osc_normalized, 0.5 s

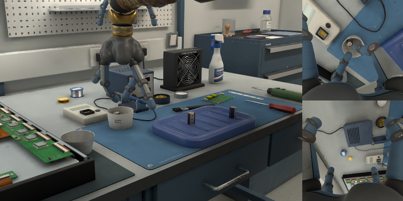R 746 -360 1090, -1 0 -100, 17 99 0, 195, tips 0 -110 179, 109 0 179, 0 109 179, -109 0 179. L 715 23 895, 7 -6 -100, -71 -70 0, 12, tips 0 16 179, 141 0 162, 0 -16 179, -144 0 159. Camera 544 1024 1168, 8 -96 -27, -100 -8 -1

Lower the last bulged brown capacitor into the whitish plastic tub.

[-0.002, 0.002, 0.002, 0.000, 0.000, 0.000, -1.00, 0.000, 0.000, 0.000, 0.000, 0.000, 0.000, 0.000, 0.000, 0.000, 0.000, 0.000, 0.000, -0.614, 0.103, 0.073, 0.000, 0.000, 0.000, 0.88, 0.000, 0.000, 0.000, 0.006, 0.000, 0.000, 0.000, 0.000, 0.000, 0.000, 0.000, 0.000]
